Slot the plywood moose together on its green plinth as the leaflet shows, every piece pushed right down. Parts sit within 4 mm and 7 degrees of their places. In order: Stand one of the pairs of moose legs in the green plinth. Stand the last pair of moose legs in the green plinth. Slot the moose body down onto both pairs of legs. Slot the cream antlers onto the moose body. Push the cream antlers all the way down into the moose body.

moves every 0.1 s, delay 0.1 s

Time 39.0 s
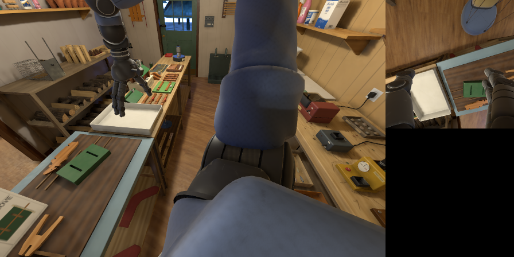C542 R436581388500600500453500412152t500408677i515590678m485590678e542460387 E438542

E508500
E530499
E561499
E594498
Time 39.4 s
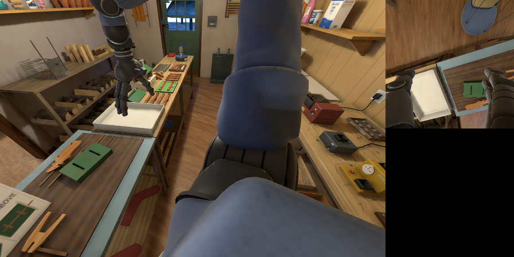C542 R441581391500600500450500414152t500408677i515590678m485590678e547460385 E440542

E621498
E641498
E650498
E648497
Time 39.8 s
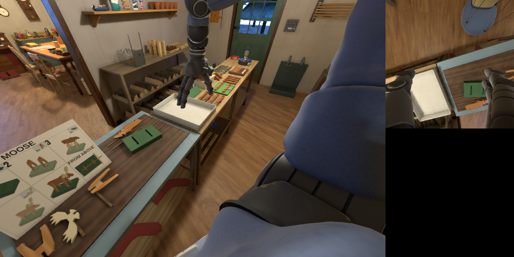C542 R532581399500600500412500452152t500408677i515590678m485590678e620460339 E471541

E634497
E610498
E577499
hold
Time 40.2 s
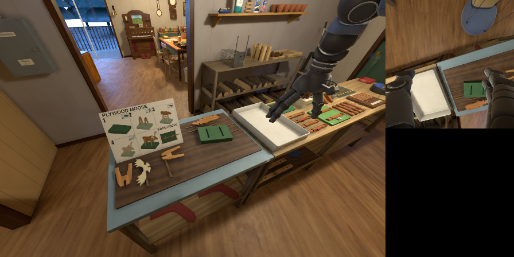C541 R616581357500600500400500506152t500408677i515590678m485590678e659460259 E503541

hold
hold
hold
hold
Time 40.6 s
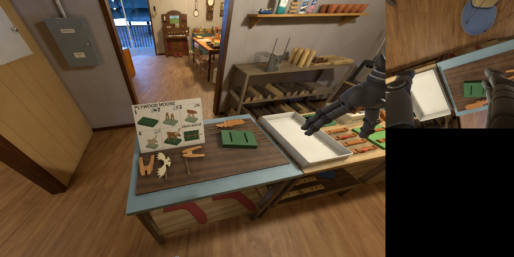C541 R628581344500600500401500516152t500408677i515590678m485590678e661460243 E509541

hold
hold
B502498502
B507491509
B514482518
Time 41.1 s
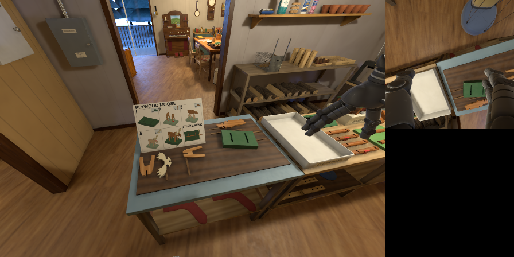C541 R628581344500600500401500516152t500408677i515590678m485590678e661460243 E509541

B518477522
B516480519
B508490510
hold
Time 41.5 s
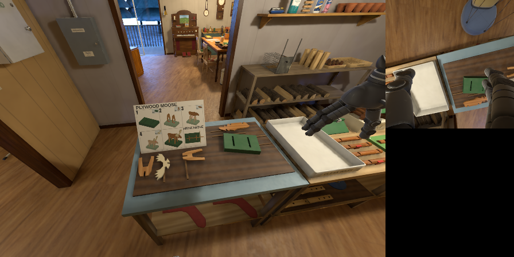C541 R628583344499600499401499516152t500408677i515590678m485590678e659460241 E509541

hold
hold
hold
hold
